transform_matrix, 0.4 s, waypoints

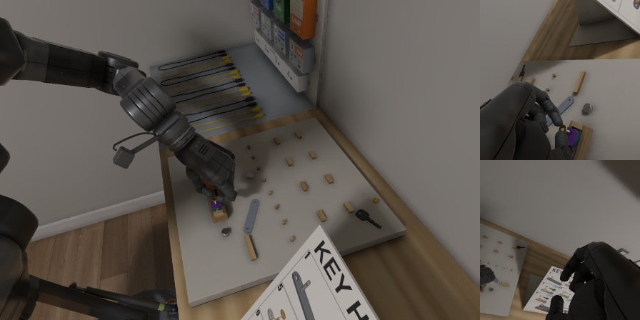R 298 46 563, 0 0 -100, 100 0 0, 11, tips 18 29 106, 17 65 108, 6 44 74, -10 40 66, -21 39 60. L 375 152 77, 0 0 -100, -89 45 0, 1, tips 17 -34 106, 19 -57 108, 7 -45 66, -10 -42 59, -22 -41 53. Base. Camera 472 -204 533, -8 71 -70, 99 -1 -12
right matrix: 0.001 1.000 -0.002 0.298 1.000 -0.001 -0.004 0.046 -0.004 -0.002 -1.000 0.563; gripper: 0.011; thumb: 0.018 0.029 0.106; index: 0.017 0.065 0.108; middle: 0.006 0.044 0.074; ring: -0.010 0.040 0.066; little: -0.021 0.039 0.060
left matrix: -0.447 -0.895 -0.003 0.375 -0.895 0.447 0.004 0.152 -0.002 0.004 -1.000 0.077; gripper: 0.001; thumb: 0.017 -0.034 0.106; index: 0.019 -0.057 0.108; middle: 0.007 -0.045 0.066; ring: -0.010 -0.042 0.059; little: -0.022 -0.041 0.053
base: 0.000 0.000 0.000

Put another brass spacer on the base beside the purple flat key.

right thumb: 0.018 0.028 0.106; middle: 0.006 0.044 0.075; ring: -0.010 0.041 0.066; little: -0.020 0.039 0.060
left matrix: -0.452 -0.892 -0.003 0.374 -0.892 0.452 0.004 0.152 -0.002 0.005 -1.000 0.068; gripper: 0.000; thumb: 0.018 -0.038 0.105; index: 0.019 -0.054 0.106; middle: 0.007 -0.044 0.067; little: -0.022 -0.041 0.054
